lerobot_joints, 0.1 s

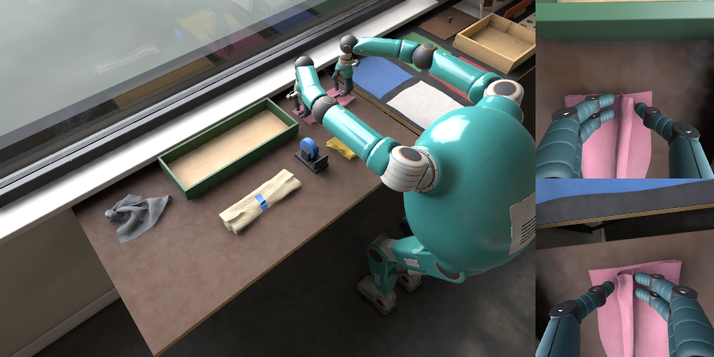R joints 108 35 -75 44 -91 84 34, 676 -134 22, 0 0 -100, -100 2 0, 28, tips 0 -23 145, 12 22 146, -12 22 146. L joints 112 28 -82 36 -85 82 30, 679 94 21, 0 -1 -100, 100 -3 0, 27, tips 0 22 145, 12 -22 146, -12 -22 146. Torso joints 374. Base. Camera -208 902 1119, 49 -34 -80, -59 -80 -2
{"right_j1.pos": 108.5, "right_j2.pos": 34.7, "right_j3.pos": -75.4, "right_j4.pos": 43.9, "right_j5.pos": -91.0, "right_j6.pos": 84.5, "right_j7.pos": 33.8, "right_grip.pos": 22, "right_thumb_x.pos": 0.0, "right_thumb_y.pos": -22.8, "right_thumb_z.pos": 145.1, "right_index_x.pos": 11.5, "right_index_y.pos": 22.2, "right_index_z.pos": 146.3, "right_middle_x.pos": -11.5, "right_middle_y.pos": 22.2, "right_middle_z.pos": 146.2, "left_j1.pos": 112.0, "left_j2.pos": 27.8, "left_j3.pos": -81.8, "left_j4.pos": 35.9, "left_j5.pos": -85.2, "left_j6.pos": 82.3, "left_j7.pos": 30.4, "left_grip.pos": 22, "left_thumb_x.pos": 0.0, "left_thumb_y.pos": 22.5, "left_thumb_z.pos": 145.0, "left_index_x.pos": 11.5, "left_index_y.pos": -22.3, "left_index_z.pos": 146.3, "left_middle_x.pos": -11.5, "left_middle_y.pos": -21.9, "left_middle_z.pos": 146.4, "t1.pos": 373.9, "forward.pos": 0.0, "left.pos": 0.0, "turn_left.pos": 0.0}

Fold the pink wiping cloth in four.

{"right_j1.pos": 108.5, "right_j2.pos": 34.6, "right_j3.pos": -75.4, "right_j4.pos": 43.9, "right_j5.pos": -91.0, "right_j6.pos": 84.5, "right_j7.pos": 33.8, "right_grip.pos": 17, "right_thumb_x.pos": 0.0, "right_thumb_y.pos": -19.8, "right_thumb_z.pos": 144.6, "right_index_x.pos": 11.5, "right_index_y.pos": 20.1, "right_index_z.pos": 145.9, "right_middle_x.pos": -11.5, "right_middle_y.pos": 20.6, "right_middle_z.pos": 145.7, "left_j1.pos": 111.9, "left_j2.pos": 28.1, "left_j3.pos": -81.8, "left_j4.pos": 36.4, "left_j5.pos": -85.2, "left_j6.pos": 82.2, "left_j7.pos": 30.5, "left_grip.pos": 16, "left_thumb_x.pos": 0.0, "left_thumb_y.pos": 19.4, "left_thumb_z.pos": 144.5, "left_index_x.pos": 11.5, "left_index_y.pos": -20.7, "left_index_z.pos": 145.8, "left_middle_x.pos": -11.5, "left_middle_y.pos": -19.8, "left_middle_z.pos": 146.0, "t1.pos": 373.9, "forward.pos": 0.0, "left.pos": 0.0, "turn_left.pos": 0.0}
